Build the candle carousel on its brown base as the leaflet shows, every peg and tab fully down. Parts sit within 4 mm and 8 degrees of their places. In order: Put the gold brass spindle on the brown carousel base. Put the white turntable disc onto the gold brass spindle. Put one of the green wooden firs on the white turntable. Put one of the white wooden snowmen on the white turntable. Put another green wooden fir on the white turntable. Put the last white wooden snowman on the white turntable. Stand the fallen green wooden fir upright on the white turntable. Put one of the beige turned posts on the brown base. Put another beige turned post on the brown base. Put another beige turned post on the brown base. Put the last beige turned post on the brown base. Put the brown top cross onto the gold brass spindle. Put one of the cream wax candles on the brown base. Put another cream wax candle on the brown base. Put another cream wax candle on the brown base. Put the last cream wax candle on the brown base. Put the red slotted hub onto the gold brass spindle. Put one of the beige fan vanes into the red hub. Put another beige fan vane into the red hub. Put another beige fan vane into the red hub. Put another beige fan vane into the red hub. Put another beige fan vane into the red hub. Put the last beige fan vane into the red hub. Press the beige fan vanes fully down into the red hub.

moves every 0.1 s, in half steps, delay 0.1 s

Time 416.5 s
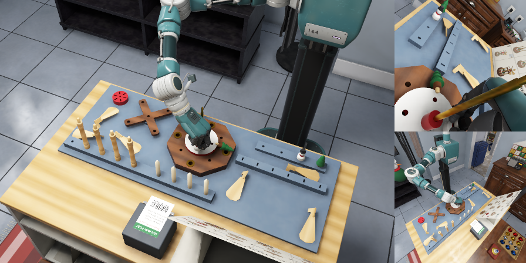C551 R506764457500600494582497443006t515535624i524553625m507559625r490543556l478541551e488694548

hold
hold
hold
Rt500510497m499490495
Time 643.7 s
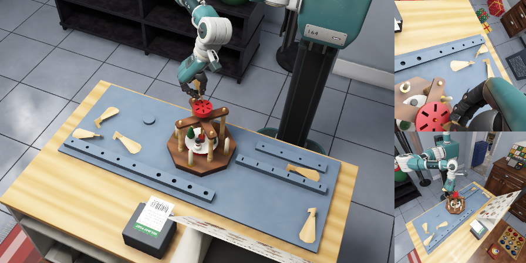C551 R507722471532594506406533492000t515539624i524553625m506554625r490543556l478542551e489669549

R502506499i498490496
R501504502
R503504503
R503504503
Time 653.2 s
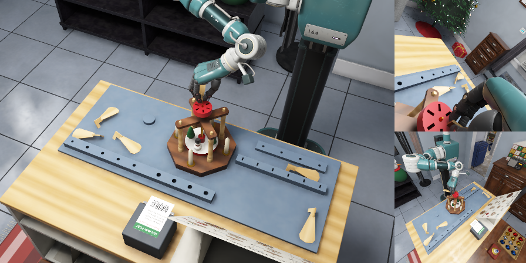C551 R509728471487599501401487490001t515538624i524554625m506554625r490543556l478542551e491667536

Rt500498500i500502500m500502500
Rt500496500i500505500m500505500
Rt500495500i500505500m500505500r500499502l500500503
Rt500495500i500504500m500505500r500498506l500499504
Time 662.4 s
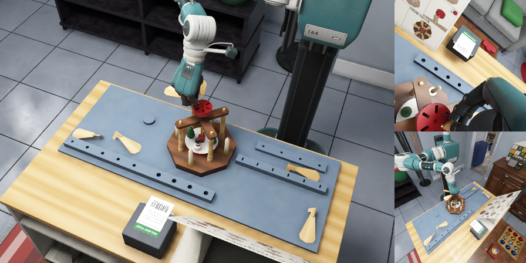C551 R504723466514596525455528415000t515541625i523554626m507555625r490543556l478542550e489669555

R503504500
R503504500
R501504502
R504498502
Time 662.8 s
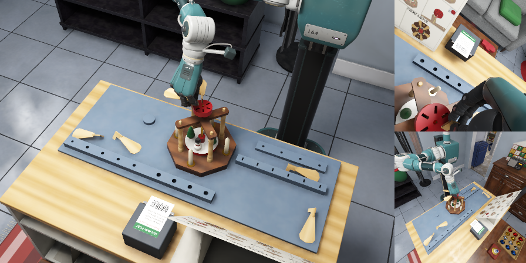C551 R503724465514596524455528415000t515541625i525553626m507555625r490543556l478542550e489669556

hold
R503498500
hold
hold
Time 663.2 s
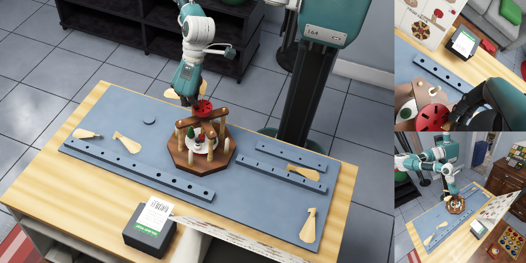C551 R503724465514596524455528415000t515541625i525553626m507555625r490543556l478542550e489669555

hold
hold
R502498499500502500500
R500498497
R502500496496500501500
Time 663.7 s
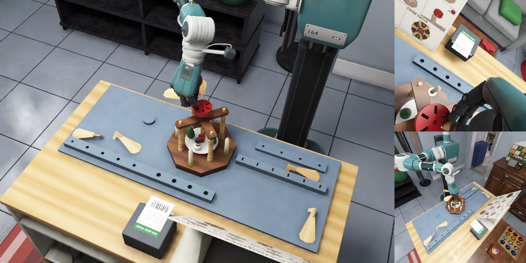C551 R503724465515596524455528415000t515541625i525553626m507555625r490543556l478542550e489669555

R503500497490498504500
R503500503485498508500
R505500509480498510500
R508500512476498513500
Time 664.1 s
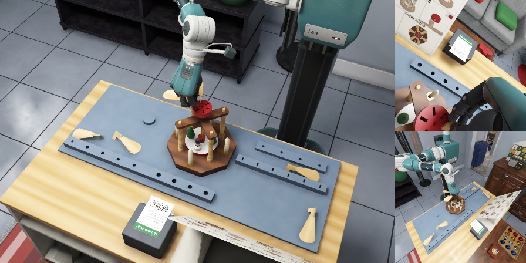C551 R503724464512598518454522414000t515541625i525553626m507555625r490543556l478542550e489671558

R509500511476498513500
R509502508479498513500
R509502508481500511500t505522491i497490496m498489494
R508502509482500513500
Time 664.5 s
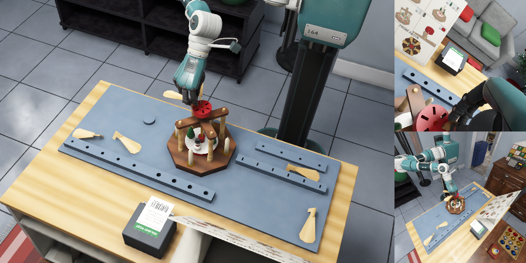C551 R504724466503600502454503411000t515541625i525553626m507555625r490543556l478542550e489675566

R508500509484500512500
R508502509485500510500
R507504508488500508500
R505506506
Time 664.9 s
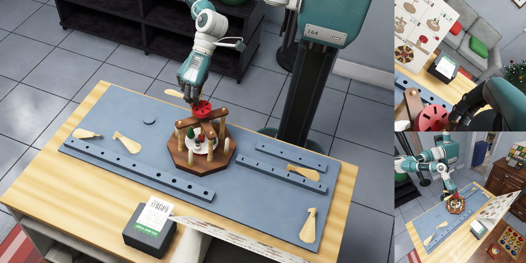C551 R504724467495599490454489412000t515541625i525553626m505555625r490543556l478542550e490678571

R504508505500498500500
R504510502503498497500
R501510502502498496500
R500510500500498494500
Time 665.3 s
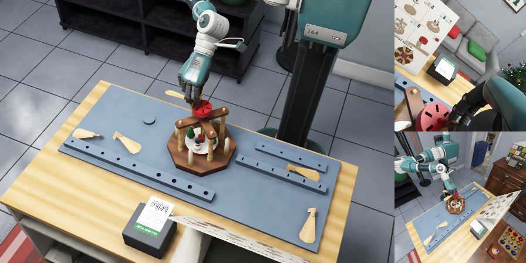C551 R505726468495599488455487412000t515541625i525553626m505555625r490543556l478542550e490680573

R501510502499498496500
R501510502
R503498500501500502500
R503498500
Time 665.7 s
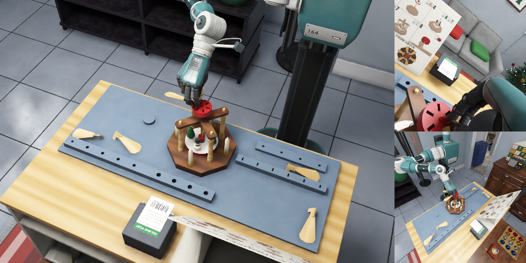C551 R505727468497599487456487411000t515541625i525553626m505554625r490543556l478542550e490680574

Ri496489495m500490495
hold
hold
hold
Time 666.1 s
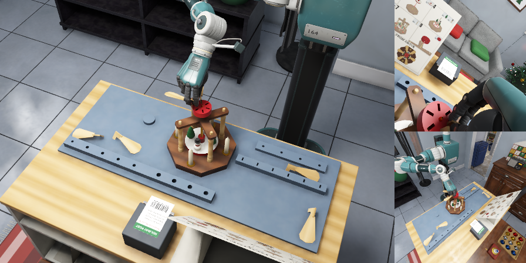C551 R505727468497599488456488411000t515541625i523554626m505554625r490543556l478542550e490680573

Rt504519493i498490496m500492496
Rt502508498i500496499m500496499
Rt500499500i500501500m500501500
R504500502t500499500i500501500
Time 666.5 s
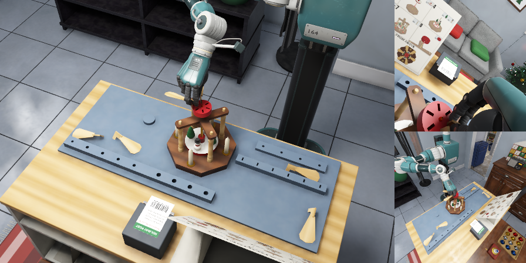C551 R505727468497599488456488411000t515540625i524555626m506555625r490543556l478542550e490680573

Rt500498500i499502500m500502500
Rt500498500i500502500m500502500
Rt500496500i500504500m500505500
R503498500t501494500i500505500m500506500r500498504l500499501
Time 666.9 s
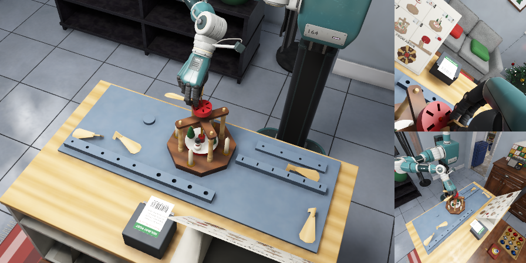C551 R505727468497599488456488411005t514537625i523557626m505557625r490543556l478542550e490680574

Rt501495499r500499504l500498505
Rm501501500r500498507l500498504
Ri501501500l501499506
Rr500499505
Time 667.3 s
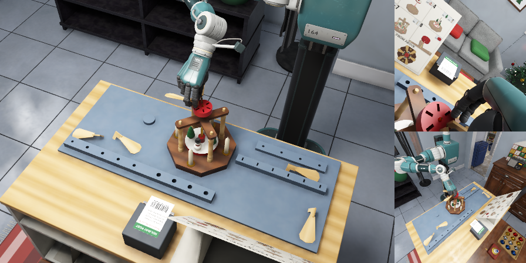C551 R505727468497599488456488411015t515532624i523561626m506562625r490541562l478540555e490680573

Rr500500502l501500504
R506482500501498502500r500500502l500500502
R508462501501496502500
R524460495503480497500
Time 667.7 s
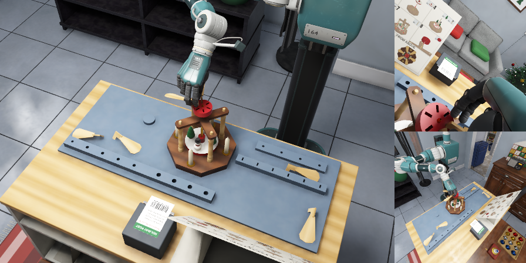C551 R505724468496599489457488411015t515532624i524562626m506562625r490540565l479539559e490680573

R546472486506460498500
R562484480507444496500
R570488476509436495500
R571496478510434496500
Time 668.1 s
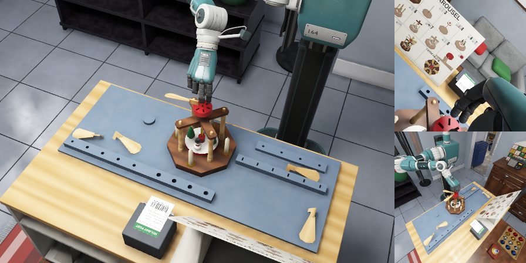C551 R514719465501600492486493401015t515532624i524562626m506562625r490540566l478539559e489678571

R571502478511434498500e496474450
R571512478510432499500
R569520479510432499500
R568530480510432502500
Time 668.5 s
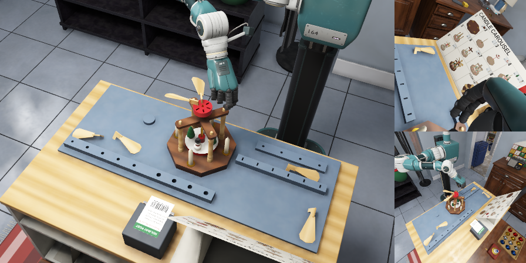C551 R529720460504600501534499406015t515532624i524562626m506562625r490540566l478539559e489673560

R567534479510432502500
R567538479510434502500
R566542482510434505500e513504409
R565544483510432505500e521504402
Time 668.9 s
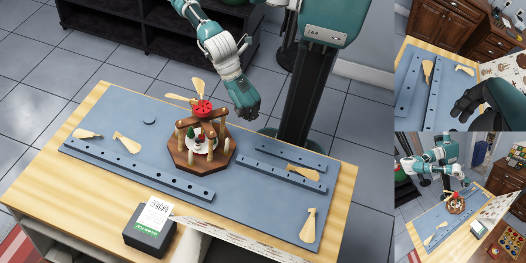C551 R542728456500600509574506432015t515532624i524562626m506562625r490540566l478539559e489672542

R565544483508432506500
R564544482508434506500
R565544483508434506500
R565544483507434508500
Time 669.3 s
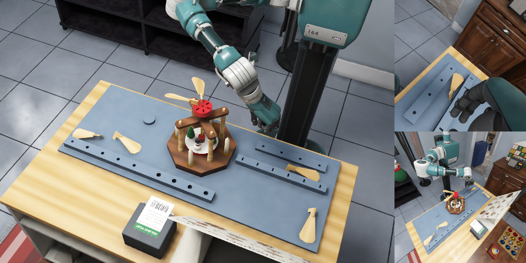C551 R555737452490599512596513476015t515532624i524562626m506562625r490540566l478539559e495674521

R565542483504434507500e554518407
R565542483502434509500e561512412
R566544485501434510500
R565544483499432511500
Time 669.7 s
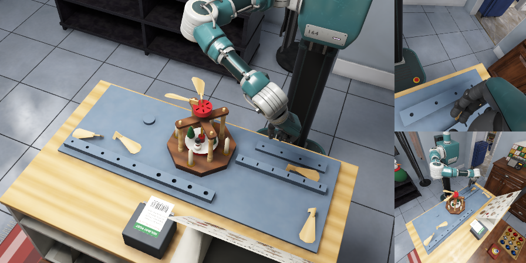C551 R568747448480598507596518524015t515532624i524562626m506562625r490540566l478539559e506678501

R563544484499434511500
R563542484499434511500e583520430
R565544486498434510500e585516439
R563544484498434510500e586518446
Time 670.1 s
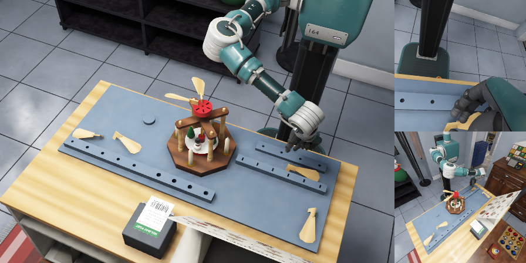C551 R580756444473596494572525565015t515532624i524562626m506562625r490540566l478539559e522683485

R560544487499434511500e587520450
R555534487498442510500
R547532490497452508500
R527518495498470504500e538522485
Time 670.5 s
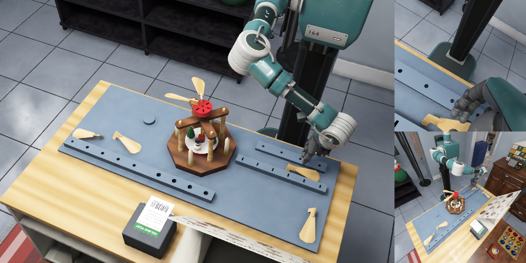C551 R592765441472594480535530589015t515532624i524562626m506562625r490540566l478539559e540686475

R510508499e514516495
R500500500e498506501
Re502502499
hold
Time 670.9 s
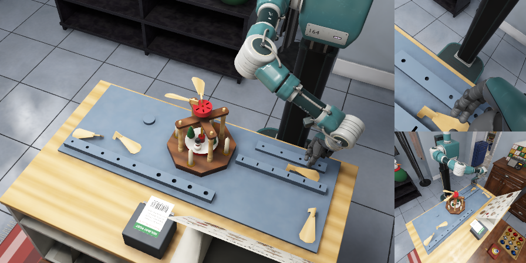C551 R594767440474594477526530592015t515532624i524562626m506562625r490540566l478539559e545689473

hold
hold
hold
R498502501
hold
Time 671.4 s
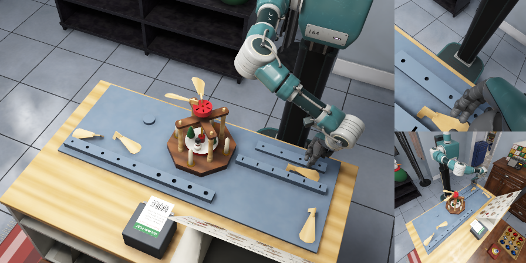C551 R595767440474594477526530592015t515532624i524562626m506562625r490540566l478539559e545689473

R500502503
hold
R501500502
R497502503m500501500
R484508512
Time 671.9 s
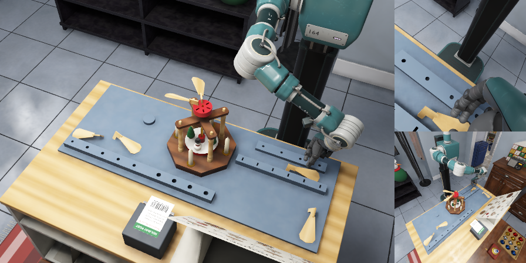C551 R594767440474594477527530592015t515532624i524562626m506562625r490540566l478539559e544689474

R467514521500500503500
R459520526
R462522523
R474524512
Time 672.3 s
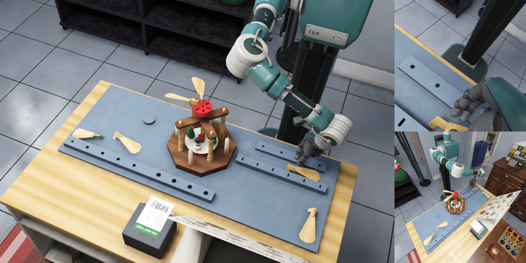C551 R587771444473593477526531592015t515532624i524562626m507562625r490540566l478539559e539690476

R483524502
R492524497
R495522497
R499514498
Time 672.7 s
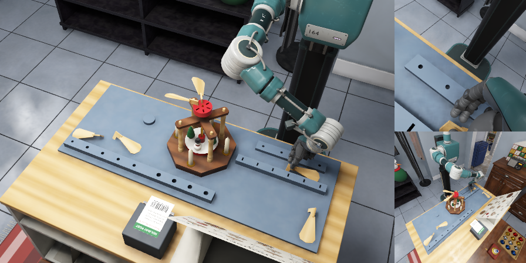C551 R584776445473593477526531592015t515532624i524562626m507562625r490540566l478539559e536693477

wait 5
R503498500
hold
hold
Rt500499500i500498499
Rt500504500i500493499m500495500
hold
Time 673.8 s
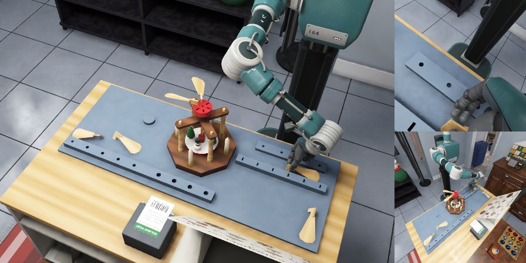C551 R583777444473593477526531591015t515532624i524561626m507562625r490540566l478539559e536694477

Rm500495500
Rt500503500i500496500m500495500
Rt500503500i500496500m500495500
Rt500503500i500496500m500495500
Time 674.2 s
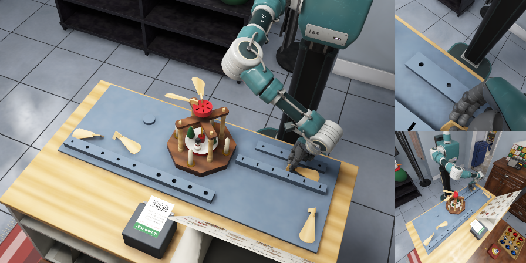C551 R583777444473593477526531591005t515536624i524555625m507557625r490540566l478539559e536694477

Rt500501500i499500500m500499500
Rt500506498i499498499m499498499r500500499
Rt501512496i498495498m499496497r500500497l501500497
Rt501513495i498493497m499495497
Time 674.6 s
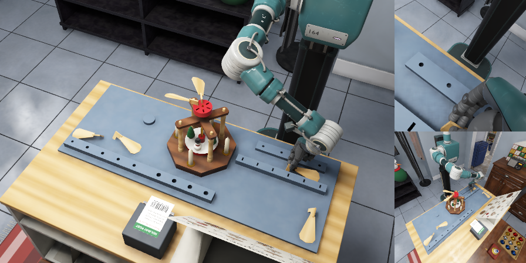C551 R583777444473593477526531591002t515537624i524553625m506554626r490540566l478539559e536694477

R503492500t502513495i498492497m500494497r500500497
R503480500r500500497l500500498
R501470502t501508497i499495498m500496498l500500498e500478497
R501468502r500500497l500501498
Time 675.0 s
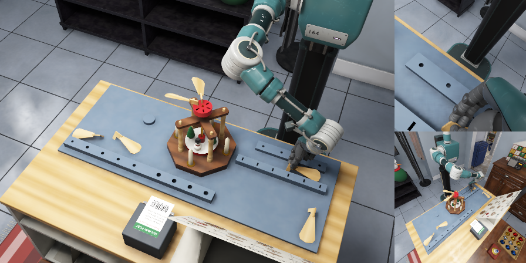C551 R584775444473593477526531591000t515538623i523553625m506553625r490540562l479539556e536693477

R501476502r500500497l501501498
Rl500501498
Rr500501498l500501498
hold
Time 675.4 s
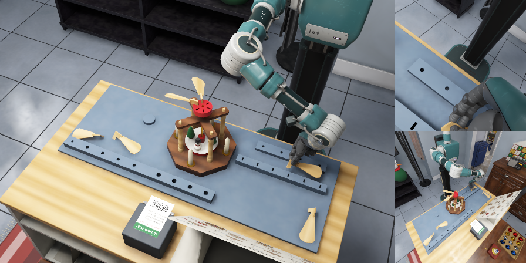C551 R583770444473593477526531591000t515538624i523552625m506553625r490540559l479541553e535689477

hold
R501486502500502500500t501509498r499501499l500501499
R498466504500504500500
R481450506500518497500
R460444509499538496500r500501499
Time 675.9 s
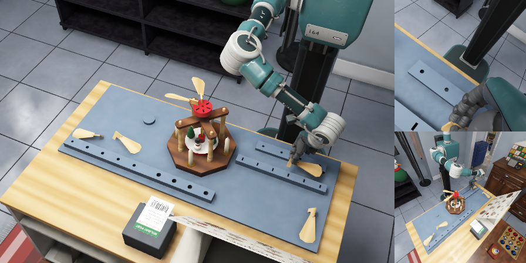C551 R583767444472593477528531591000t515538624i523552625m506553625r490542557l478542551e534688478

R441440512498554494500t502510497
R431436515498562494500e424468553
R425434515498566494500e424464562
R425434515498568494500e426466570
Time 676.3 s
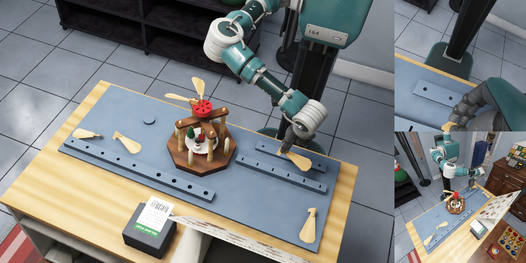C551 R571755447469594487558530576000t515538624i523552625m506553625r490542556l478542551e521682486

R428434515498568494500e430470578
R427432514495568494500e437472579
R425432515495568494500e442472583
R425432515495568497500
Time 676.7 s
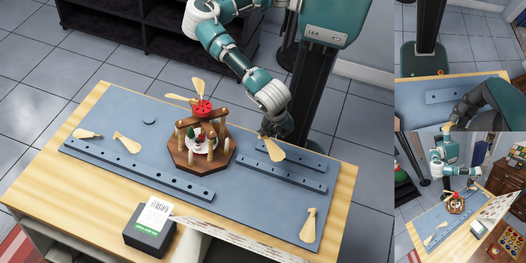C551 R555741450470595500588527538000t515538624i523553625m506553625r490542556l478542551e506675502

R427432516495566497500
R425434515493566498500
R424438516493568498500
R422442518493568498500e473484585
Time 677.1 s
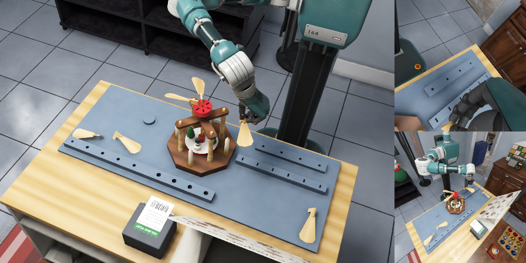C551 R539727453476596510596525491000t515538624i523553625m506553625r490542556l478542551e496670520

R419452517493568498500e479484582
R414464517493566501500
R412480518493564501500
R414494520494562502500
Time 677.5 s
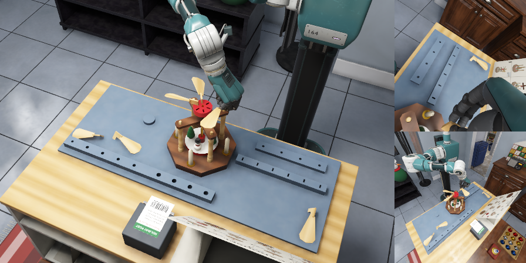C551 R522717456484597516580523445000t515538624i523553625m506553625r490542556l478542551e491667538

R434514515494546502500
R464534508497526503500
R490534504
R501518502t501509497m500497499r500501499
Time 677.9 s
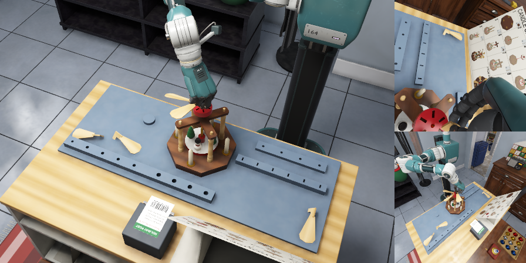C551 R507719459489598518557521420000t515538624i523553625m506553625r490542556l478542551e489671548

hold
hold
hold
R501500502498502501500t501513495i499494498m499494497
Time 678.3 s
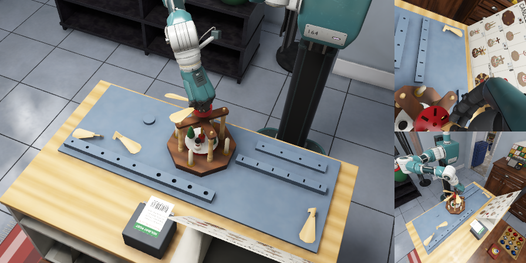C551 R507722459489598518556521420000t515538624i523552625m507554625r490543556l478542551e489672548

R500502503495502504500t502514495
R500504503497502505500i498493498m499493497
R500504500i498492497
R502504499
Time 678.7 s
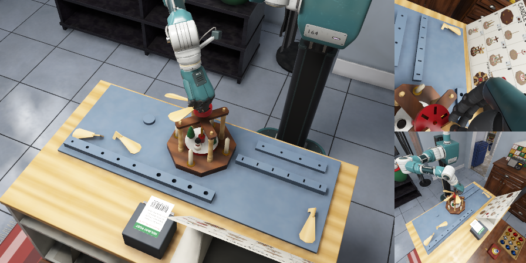C551 R506722460487598516555521419000t515539624i524553625m506553625r490543556l478542551e489672550

R502504499
R503504500
R504498502
hold
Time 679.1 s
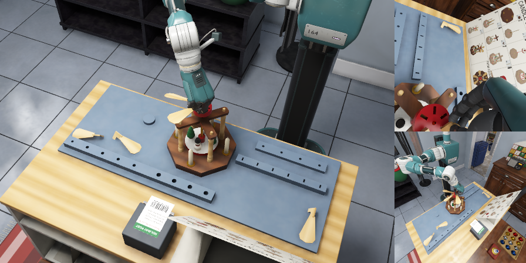C551 R506723459487598516555521419000t515539624i524552625m506553625r490543556l478542551e489672549

hold
hold
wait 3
R506498500499500498500
R509498498
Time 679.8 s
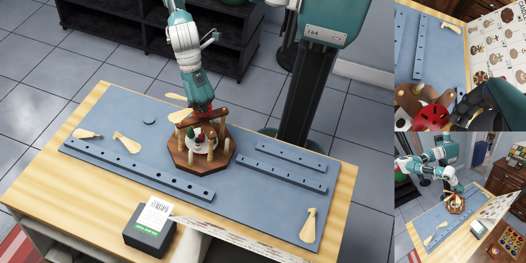C551 R506723459487598516555521419000t515539624i524552625m506553625r490543556l478542551e489672549

R509500498497500497500
R506500498495498494500
R503500503488498489500
R498500507481498487500
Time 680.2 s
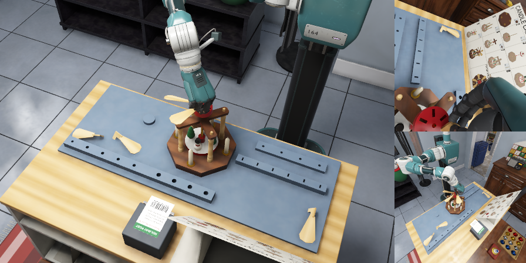C551 R507723458490599513556517419000t515539624i524552625m506553625r490543556l478542551e489673550

R496500511478498484500
R496502511480498486500t502516494i498492497m499492496
R498504510481498487500t502518493i498491496
R499506508479498489500t503520492i497490496m499490495
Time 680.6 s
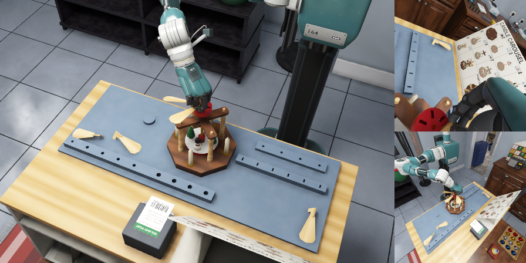C551 R506723460500600498558499418000t514539624i524552625m506553625r490543556l478542551e488677558

R499508511481498490500
R503498500504500502500
Ri498489495
R506500492
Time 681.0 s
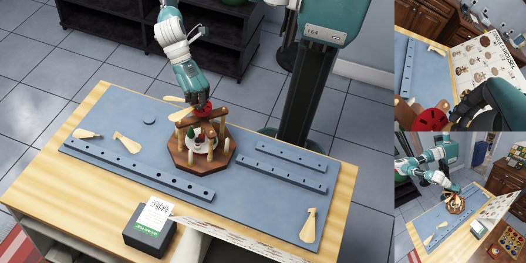C551 R506722460503600493558493419000t514540623i523553626m505553626r490543556l478542551e488679563

hold
hold
hold
Rt503515495i497491497m500492496
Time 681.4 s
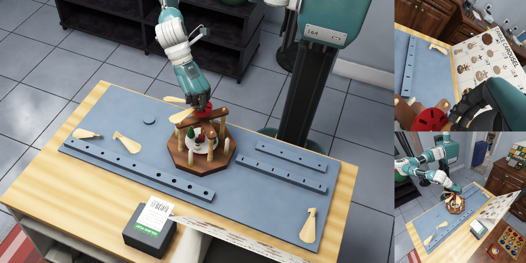C551 R506722460503600494558494419000t514539624i525552625m505553626r490543556l478542551e488679561

R504498499501500502500t503512496i497492497m501493496
R504494499507496505500
R506492498512490508500m500493496
R506492495516486510500t502513495
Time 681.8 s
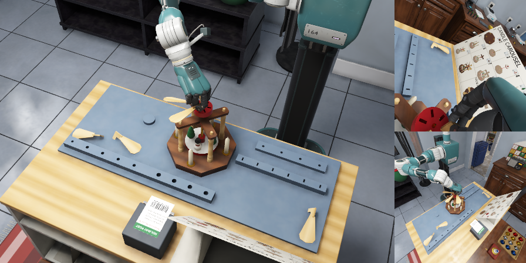C551 R506722460501600498560498420000t515539624i524552626m507553625r490543556l478542551e488678560

R506494495518486508500
R505496496511490506500
hold
R503498503
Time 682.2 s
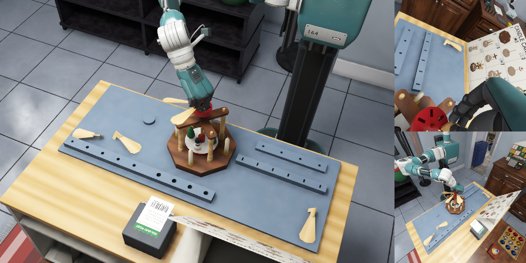C551 R507721459495600507566508425000t515538624i523552625m506553625r490543556l478542551e488676552

hold
hold
hold
R504500502500496500500
R504504505501486502500
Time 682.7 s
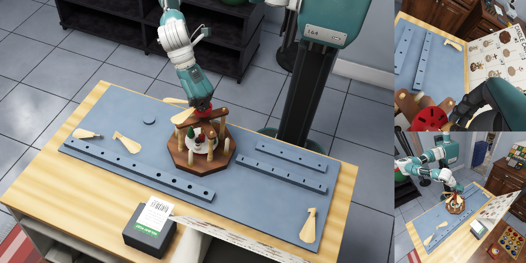C551 R507721459495600507566508426000t515538624i523552625m506553625r490543556l478542551e488675552

R504506505500486503500
R504504502
R504502499
R503502500
